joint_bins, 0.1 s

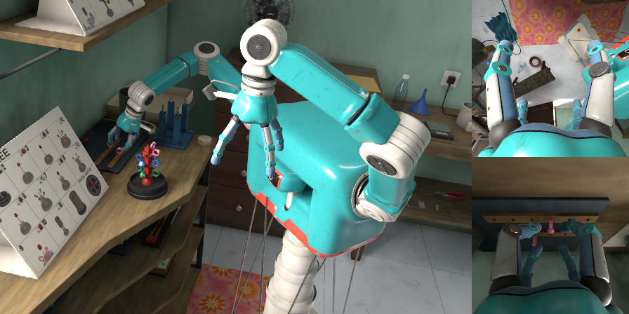R joints 62 108 -70 113 81 -63 24, 413 -562 887, 28 -24 -93, 96 10 26, 42, tips 0 -27 123, 28 0 123, 0 28 123, -28 0 123. L joints 140 56 -92 70 -47 115 -41, 413 204 1260, 0 0 -100, 0 -100 0, 126, tips 0 73 123, 73 0 123, 0 -73 123, -73 0 123. Torso joints 352. Base. Camera 864 817 1679, -49 -72 -49, -85 51 10

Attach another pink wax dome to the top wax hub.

127 126 127 126 126 130 128 66 128 130 128 126 128 128 128 126 128 130 128 128 128 128 128 128 128 128 128 255 128 128 128 128 128 128 128 128 128 128 128 128 128 128 128 128
